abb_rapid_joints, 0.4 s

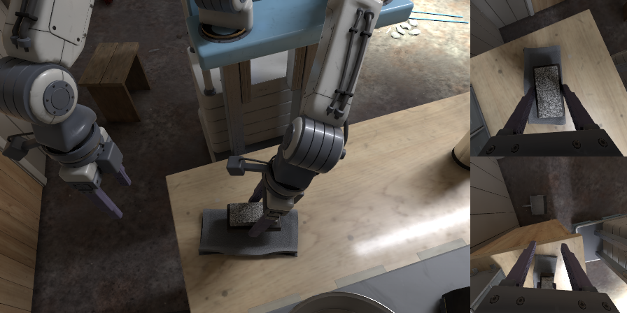R joints 38 34 92 0 54 -110, 648 -476 163, -1 0 -100, -95 32 0, 52. L joints -39 64 57 23 54 99, 707 -255 58, -11 -32 -94, -95 30 1, 55. Torso joints 766. Camera 952 -323 622, -57 10 -82, 28 96 -7
T_ROB_R: MoveAbsJ [38.3,33.9,92.1,-0.3,54.2,-109.7], vmax, fine, tool0;
T_ROB_R: g_MoveTo 51.6;
T_ROB_L: MoveAbsJ [-38.7,64.4,56.6,22.9,54.3,98.7], vmax, fine, tool0;
T_ROB_L: g_MoveTo 55.5;
Set_torso [766.1];

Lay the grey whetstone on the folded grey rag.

T_ROB_R: MoveAbsJ [38.3,34.0,92.0,-0.3,54.3,-109.7], vmax, fine, tool0;
T_ROB_L: MoveAbsJ [-39.2,71.1,48.6,22.9,55.0,98.7], vmax, fine, tool0;
T_ROB_L: g_MoveTo 45.6;
